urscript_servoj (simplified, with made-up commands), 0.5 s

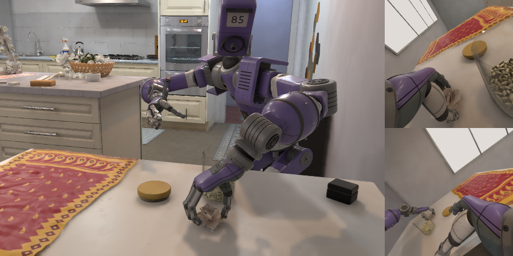R joints 108 42 -81 125 -126 23 -80, 438 113 145, -34 87 -36, 93 36 0, 96, tips 15 -10 124, 21 103 125, 4 104 125, -13 104 121. L joints -45 96 71 70 117 -49 -40, 520 561 21, 0 0 -100, -97 25 0, 54, tips 14 -13 124, 21 -83 126, 4 -81 125, -13 -77 121. Torso joints 246. Camera 858 1168 405, -42 -87 -25, -90 43 2
right: servoj([1.8768, 0.7292, -1.4101, 2.1757, -2.1992, 0.4027, -1.4036])
right: rq_move(0)
right: set_thumb([0.015, -0.010, 0.124])
right: set_index([0.021, 0.103, 0.125])
right: set_middle([0.004, 0.104, 0.125])
right: set_ring([-0.013, 0.104, 0.121])
left: servoj([-0.7816, 1.6679, 1.2438, 1.2211, 2.0500, -0.8613, -0.6980])
left: rq_move(111)
left: set_thumb([0.014, -0.013, 0.124])
left: set_index([0.021, -0.083, 0.126])
left: set_middle([0.004, -0.081, 0.125])
left: set_ring([-0.013, -0.077, 0.121])
set_torso([0.246])

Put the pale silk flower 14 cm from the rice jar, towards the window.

right: set_thumb([0.015, -0.010, 0.123])
left: servoj([-0.7819, 1.6673, 1.2436, 1.2221, 2.0502, -0.8601, -0.6974])
left: rq_move(88)
left: set_thumb([0.014, -0.007, 0.124])
left: set_index([0.021, -0.089, 0.126])
left: set_middle([0.004, -0.087, 0.125])
left: set_ring([-0.013, -0.083, 0.121])
